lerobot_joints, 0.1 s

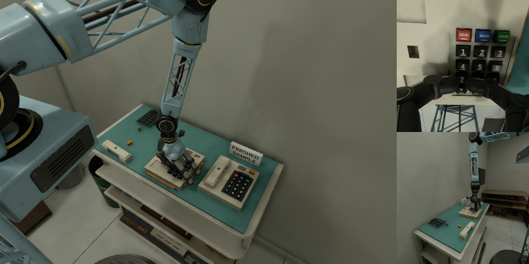R joints 25 75 10 116 49 -16 31, 503 -119 52, -1 -3 -100, -18 -98 3, 10, tips 0 -19 158, 30 115 164, 0 14 161, -30 116 164. Torso joints 905. Base. Camera -98 -452 896, 69 25 -68, 37 -93 3
{"j1.pos": 24.8, "j2.pos": 75.1, "j3.pos": 10.5, "j4.pos": 115.5, "j5.pos": 48.6, "j6.pos": -16.1, "j7.pos": 30.6, "grip.pos": 6, "thumb_x.pos": 0.0, "thumb_y.pos": -18.8, "thumb_z.pos": 158.3, "index_x.pos": 30.3, "index_y.pos": 115.3, "index_z.pos": 164.1, "middle_x.pos": 0.0, "middle_y.pos": 14.4, "middle_z.pos": 160.5, "ring_x.pos": -30.3, "ring_y.pos": 115.6, "ring_z.pos": 164.4, "t1.pos": 905.1, "forward.pos": 0.0, "left.pos": 0.0, "turn_left.pos": 0.0}

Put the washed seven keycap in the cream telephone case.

{"j1.pos": 24.9, "j2.pos": 75.1, "j3.pos": 10.5, "j4.pos": 115.5, "j5.pos": 48.6, "j6.pos": -16.1, "j7.pos": 30.6, "grip.pos": 9, "thumb_x.pos": 0.0, "thumb_y.pos": -20.8, "thumb_z.pos": 158.3, "index_x.pos": 30.3, "index_y.pos": 117.3, "index_z.pos": 162.6, "middle_x.pos": 0.0, "middle_y.pos": 17.0, "middle_z.pos": 160.5, "ring_x.pos": -30.3, "ring_y.pos": 118.0, "ring_z.pos": 162.9, "t1.pos": 905.1, "forward.pos": 0.0, "left.pos": 0.0, "turn_left.pos": 0.0}
